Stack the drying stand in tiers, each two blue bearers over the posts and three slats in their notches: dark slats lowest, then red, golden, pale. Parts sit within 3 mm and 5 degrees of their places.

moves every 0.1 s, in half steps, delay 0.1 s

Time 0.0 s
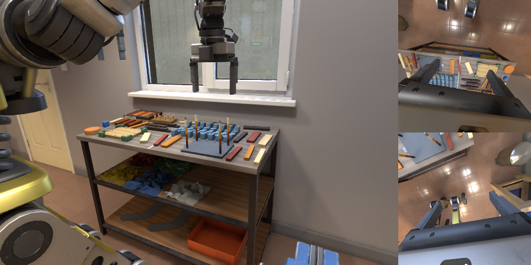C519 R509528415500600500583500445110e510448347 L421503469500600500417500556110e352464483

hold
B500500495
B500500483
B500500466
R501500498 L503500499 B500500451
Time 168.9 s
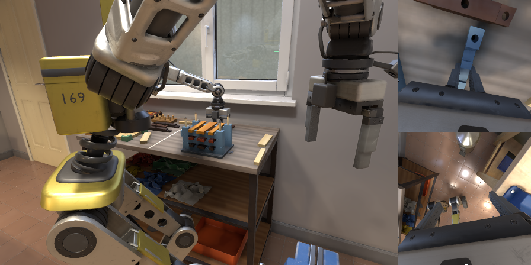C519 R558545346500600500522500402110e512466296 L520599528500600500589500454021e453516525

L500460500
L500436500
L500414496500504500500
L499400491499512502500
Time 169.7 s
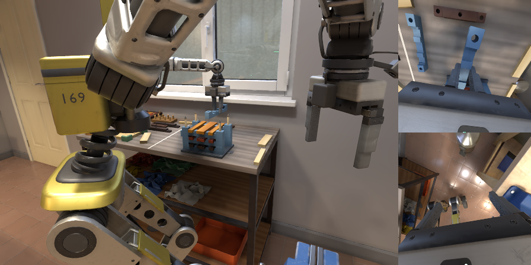C519 R558545346500600500522500402110e512466296 L519571526500600500583500445021e447510526

L495416470499538502500
L495438470498538499500
L493460469498538499500
L493480469500538500500
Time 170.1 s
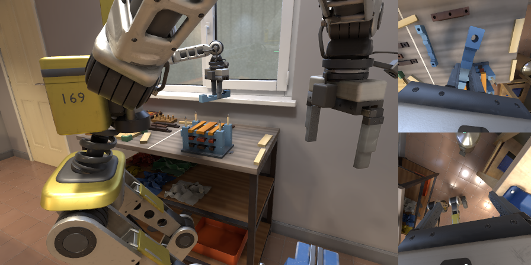C519 R558545346500600500522500402110e512466296 L518550519500600500563500422021e447507526

L495494470500538500500
L495498468499538502500
L494500467499538502500
L493500469500538500500e499494502
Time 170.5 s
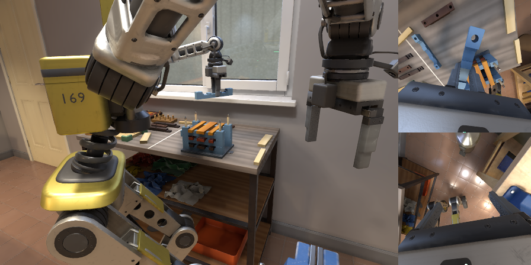C519 R558545346500600500522500402110e512466296 L516547512500600500538500408021e447507526

L493500469498538499500e499494502
L493500469498538499500e502498501
L493502469500538500500e504502501
L495504470500538500500e504500500
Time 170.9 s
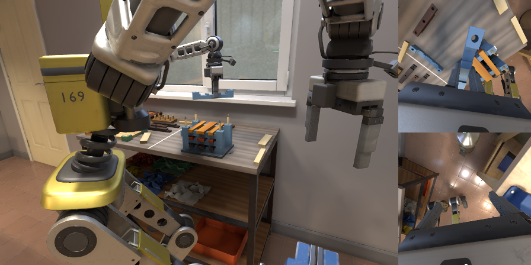C519 R558545346500600500522500402110e512466296 L515548505500600500510500400021e447506526

L493510469500538500500e504500500
L493518469500538500500e504502501
L493522469500538500500e504504500
L494522472498536499500e504502500
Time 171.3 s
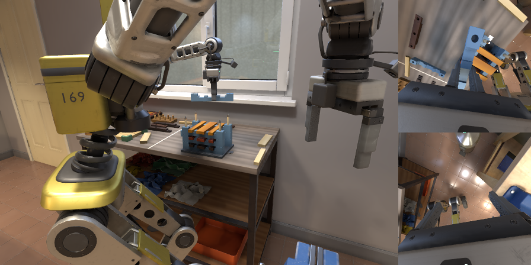C519 R558545346500600500522500402110e512466296 L514550498500600500481500402021e448507526

L495524474497532501500
L495526479500526500500
L497524486500518500500
L498520493500508500500
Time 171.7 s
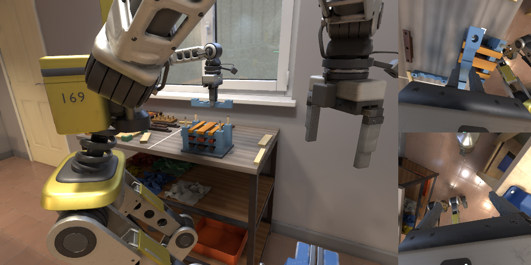C519 R558545346500600500522500402110e512466296 L513555493500600500458500409021e449507526

L499512497
L500506500
L500502500500500500500
hold
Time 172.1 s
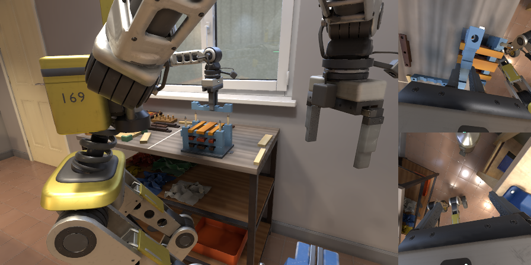C519 R558545346500600500522500402110e512466296 L512558492500600500455500411021e449508526

hold
L500504500
L500510500
L498522499
L498532499
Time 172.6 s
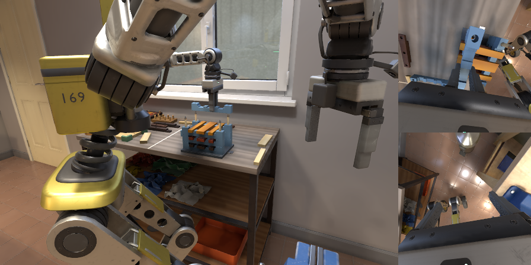C519 R558545346500600500522500402110e512466296 L512559492500600500455500411021e449508526

L500542500
L500548500
L500538500
L500522500
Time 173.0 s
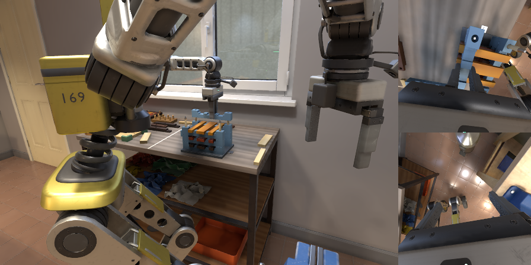C519 R558545346500600500522500402110e512466296 L512568492500600500455500411021e449510526

L500510500
hold
hold
hold
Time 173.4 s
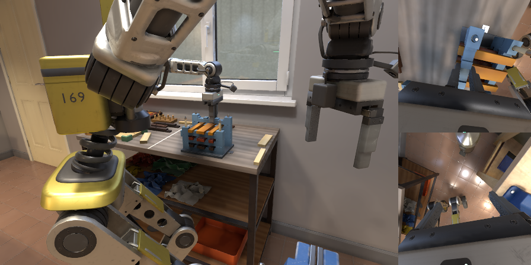C519 R558545346500600500522500402110e512466296 L512572492500600500455500411021e449511526

L500498500500500500512
hold
hold
hold
L500496500
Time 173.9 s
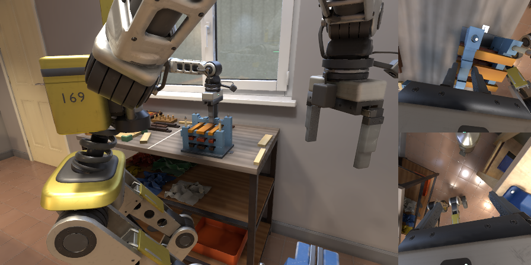C519 R558545346500600500522500402110e512466296 L512572492500600500455500411033e449511526

L500486500
L499470502500502500500
L499454504500504500500
L495450507502508501500
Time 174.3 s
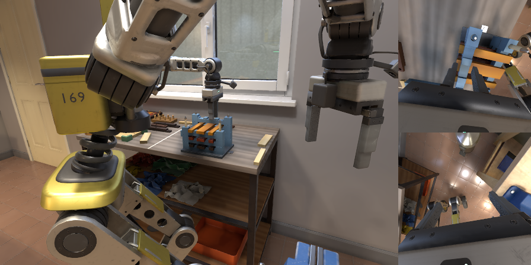C519 R558545346500600500522500402110e512466296 L512568492500600500454500411033e448510526

L488454515501516503500
L482468523502524505500
L479482532503530503500
L475494535503534503500
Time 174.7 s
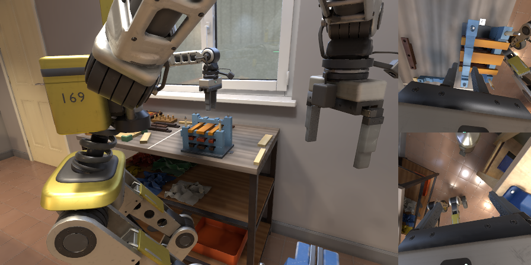C519 R558545346500600500522500402110e512466296 L509558496498600502442500419033e446508526

L473498537504536506500
L473500537504536506500
L475500537505536504500
L475500537505536504500
